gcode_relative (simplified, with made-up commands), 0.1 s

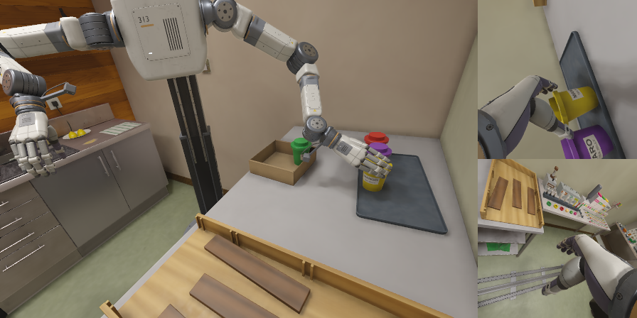R 430 -319 287, 1 0 -100, 97 26 1, 91, tips 15 -6 125, 21 100 126, 4 99 126, -13 100 122, -28 99 105. L 444 614 95, -1 84 -54, -100 1 3, 96, tips 15 11 124, 21 -103 125, 4 -104 125, -13 -104 122, -28 -103 103. Base. Camera 1010 143 512, -88 5 -48, 13 98 -13

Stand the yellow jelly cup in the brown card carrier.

T1 G91 G1 X0.0 Y0.0 Z0.0 A0.0 B0.0 C0.0 S90.1
T2 G91 G1 X0.0 Y3.6 Z-7.2
